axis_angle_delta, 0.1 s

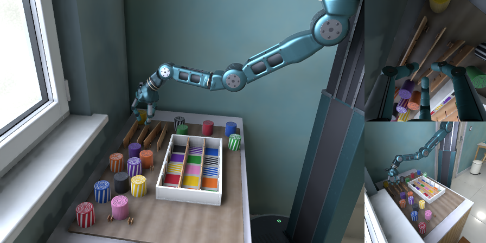R 616 -344 110, 11 -4 -99, -90 41 -12, 32, tips 0 -24 152, 21 12 153, -21 12 152. Base. Camera 817 807 707, -27 -84 -46, -96 29 3

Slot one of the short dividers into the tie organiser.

position: 0.1 -0.6 0.0; rotation: -0.32 -0.27 -0.91 0.9; gripper: 3.2; thumb: 0.0 -0.1 0.0; index: 0.0 0.0 -0.1; middle: 0.0 0.0 0.0
base: 0.0 0.0 0.0
